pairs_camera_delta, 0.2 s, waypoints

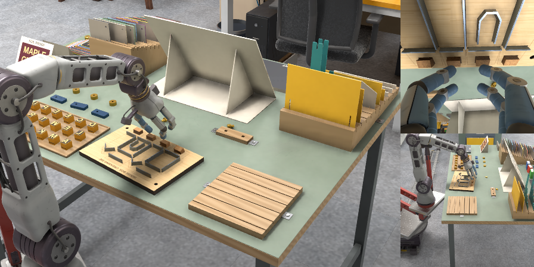R -118 -17 1666, 30 59 75, -76 -33 56, 37, tips 18 -26 147, 18 28 147, -18 26 147, -18 -25 147. Base. Camera 1758, -3 -85 -53

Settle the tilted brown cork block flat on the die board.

position x=+43 y=+22 z=-38 rotation rx=+1.5 ry=+1.1 rz=-1.9 grip=-2 thumb thumb_x=+0 thumb_y=+0 thumb_z=+0 index index_x=+0 index_y=-1 index_z=+0 middle middle_x=+0 middle_y=+0 middle_z=+0 ring ring_x=+0 ring_y=+0 ring_z=+0 | base forward=+0 left=+0 turn_left=+0.0
